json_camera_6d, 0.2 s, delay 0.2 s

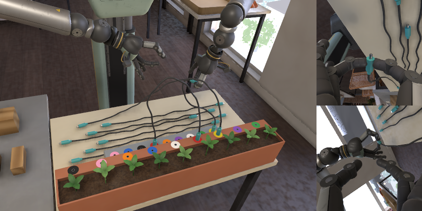R 1 -173 938, 86 34 39, -51 48 72, 27, tips 0 -23 145, 23 102 129, 0 21 147, -23 103 129. L 156 -94 1063, -35 65 68, -13 68 -72, 6, tips 0 14 128, 23 -78 144, 0 -10 130, -23 -78 145. Base. Camera 711, 7 -76 -64
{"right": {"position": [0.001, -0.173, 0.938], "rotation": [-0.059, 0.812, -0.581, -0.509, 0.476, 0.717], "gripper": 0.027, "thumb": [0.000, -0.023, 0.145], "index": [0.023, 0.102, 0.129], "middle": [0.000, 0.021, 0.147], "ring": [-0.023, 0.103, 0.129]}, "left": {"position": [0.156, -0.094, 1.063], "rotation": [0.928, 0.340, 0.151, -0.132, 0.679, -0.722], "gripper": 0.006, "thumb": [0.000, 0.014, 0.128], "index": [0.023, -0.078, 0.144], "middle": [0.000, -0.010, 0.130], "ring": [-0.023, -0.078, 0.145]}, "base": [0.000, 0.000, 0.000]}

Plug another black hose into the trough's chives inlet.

{"right": {"position": [0.081, -0.192, 0.981], "rotation": [-0.056, 0.809, -0.585, -0.501, 0.484, 0.718], "gripper": 0.026, "thumb": [0.000, -0.023, 0.145], "index": [0.023, 0.102, 0.130], "middle": [0.000, 0.021, 0.147], "ring": [-0.023, 0.103, 0.129]}, "left": {"position": [0.172, -0.128, 1.047], "rotation": [0.811, 0.580, 0.075, -0.369, 0.606, -0.705], "gripper": 0.000, "thumb": [0.000, -0.002, 0.117], "index": [0.023, -0.079, 0.144], "middle": [0.000, 0.017, 0.110], "ring": [-0.023, -0.078, 0.145]}, "base": [0.000, 0.000, 0.000]}
